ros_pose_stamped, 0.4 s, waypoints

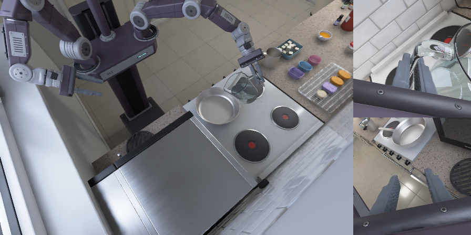R 326 -204 360, 36 72 -59, 75 -60 -28, 45. L 695 443 246, 85 -18 -49, -48 -63 -61, 10. Camera 951 -211 998, -41 25 -88, 60 80 -6
right_pose: {position: {x: 0.3261, y: -0.2041, z: 0.3596}, orientation: {x: -0.828, y: -0.332, z: -0.336, w: 0.302}}
right_gripper: {position: 0.0452}
left_pose: {position: {x: 0.6951, y: 0.4425, z: 0.2457}, orientation: {x: -0.761, y: 0.407, z: -0.486, w: 0.141}}
left_gripper: {position: 0.0097}

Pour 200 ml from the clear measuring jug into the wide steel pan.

right_pose: {position: {x: 0.3258, y: -0.2043, z: 0.3597}, orientation: {x: -0.828, y: -0.332, z: -0.336, w: 0.303}}
left_pose: {position: {x: 0.6900, y: 0.4367, z: 0.2430}, orientation: {x: -0.742, y: 0.418, z: -0.496, w: 0.172}}
left_gripper: {position: 0.0000}
